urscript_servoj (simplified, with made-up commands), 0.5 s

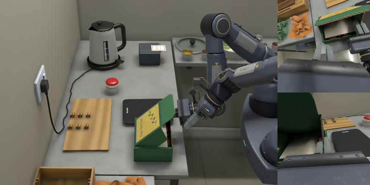R joints -26 61 6 122 -149 81 157, 516 4 95, 97 7 -24, 7 -100 -2, 2. L joints -5 16 29 132 -82 50 77, 413 136 170, 59 16 -79, -14 -95 -29, 14. Torso joints 505. Base. Camera 498 1170 1046, 7 -81 -58, -100 -10 1
right: servoj([-0.4518, 1.0652, 0.1095, 2.1276, -2.6047, 1.4071, 2.7456])
right: rq_move(250)
left: servoj([-0.0834, 0.2778, 0.5137, 2.3026, -1.4228, 0.8782, 1.3451])
left: rq_move(223)
set_torso([0.505])
set_base([0.000, 0.000, 0.0000])

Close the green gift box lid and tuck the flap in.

right: servoj([-0.4521, 1.0666, 0.1097, 2.1268, -2.6034, 1.4099, 2.7471])
right: rq_move(255)
left: servoj([-0.0476, 0.2453, 0.6251, 2.0476, -0.9503, 0.9962, 0.5841])
left: rq_move(134)
set_base([0.000, 0.000, -0.0001])
